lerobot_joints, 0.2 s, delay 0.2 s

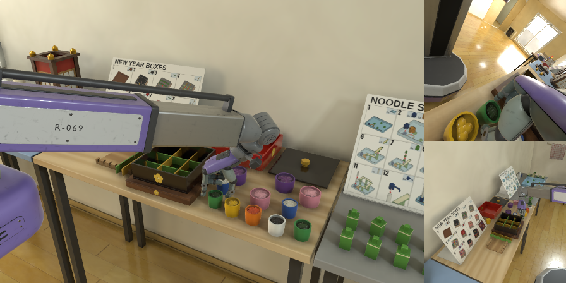R joints 30 74 204 24 -105 -143, 562 -219 41, -1 4 -100, -39 92 4, 31, tips 15 14 122, 15 82 123, 6 37 87, -9 31 78, -18 32 70. Torso joints 691. Base. Camera -168 -598 619, 79 42 -45, 47 -88 0
{"j1.pos": 29.6, "j2.pos": 73.6, "j3.pos": 203.8, "j4.pos": 24.0, "j5.pos": -105.1, "j6.pos": -142.8, "grip.pos": 33, "thumb_x.pos": 15.2, "thumb_y.pos": 13.6, "thumb_z.pos": 122.0, "index_x.pos": 15.3, "index_y.pos": 81.5, "index_z.pos": 123.1, "middle_x.pos": 6.3, "middle_y.pos": 36.7, "middle_z.pos": 86.5, "ring_x.pos": -8.6, "ring_y.pos": 31.3, "ring_z.pos": 78.3, "little_x.pos": -18.2, "little_y.pos": 32.4, "little_z.pos": 70.3, "t1.pos": 690.6, "forward.pos": 0.0, "left.pos": 0.0, "turn_left.pos": 0.0}

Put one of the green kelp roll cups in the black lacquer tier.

{"j1.pos": 29.6, "j2.pos": 73.6, "j3.pos": 203.7, "j4.pos": 24.0, "j5.pos": -105.1, "j6.pos": -142.8, "grip.pos": 23, "thumb_x.pos": 15.2, "thumb_y.pos": 18.6, "thumb_z.pos": 122.0, "index_x.pos": 15.3, "index_y.pos": 72.8, "index_z.pos": 123.2, "middle_x.pos": 6.3, "middle_y.pos": 36.8, "middle_z.pos": 86.5, "ring_x.pos": -8.7, "ring_y.pos": 31.2, "ring_z.pos": 78.0, "little_x.pos": -18.2, "little_y.pos": 32.9, "little_z.pos": 71.2, "t1.pos": 690.6, "forward.pos": 0.0, "left.pos": 0.2, "turn_left.pos": 0.0}
